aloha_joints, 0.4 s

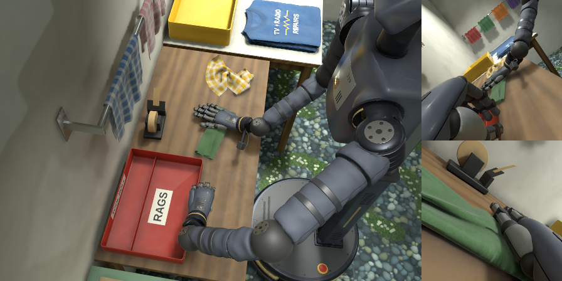R joints -3 12 -38 76 -68 -51 102, 473 -174 738, 45 -17 -88, 82 -32 48, 30, tips 57 103 74, 27 144 97, 4 153 102, -18 145 98, -40 123 85. L joints 68 44 -122 66 2 60 45, 452 191 871, -5 -50 -87, 9 86 -50, 10, tips 15 -35 125, 21 -60 125, 4 -60 125, -13 -60 122, -28 -62 109. Torso joints 825. Base. Camera 427 765 2099, 3 -54 -84, -99 -10 3
[1.189, 0.775, -2.134, 1.160, 0.039, 1.053, 0.784, 0.10, 0.015, -0.035, 0.125, 0.021, -0.060, 0.125, 0.004, -0.060, 0.125, -0.013, -0.060, 0.122, -0.028, -0.062, 0.109, -0.053, 0.209, -0.663, 1.332, -1.190, -0.899, 1.774, 0.31, 0.057, 0.103, 0.074, 0.027, 0.144, 0.097, 0.004, 0.153, 0.102, -0.018, 0.145, 0.098, -0.040, 0.123, 0.085, 0.825, 0.000, 0.000, 0.000]

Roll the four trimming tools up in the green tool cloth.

[1.188, 0.773, -2.134, 1.155, 0.040, 1.056, 0.785, 0.11, 0.015, -0.034, 0.125, 0.021, -0.059, 0.125, 0.004, -0.060, 0.125, -0.013, -0.061, 0.122, -0.028, -0.063, 0.109, -0.037, 0.207, -0.660, 1.308, -1.188, -0.891, 1.775, 0.31, 0.056, 0.103, 0.074, 0.027, 0.144, 0.097, 0.004, 0.153, 0.102, -0.018, 0.145, 0.098, -0.040, 0.123, 0.085, 0.825, 0.000, 0.000, 0.000]
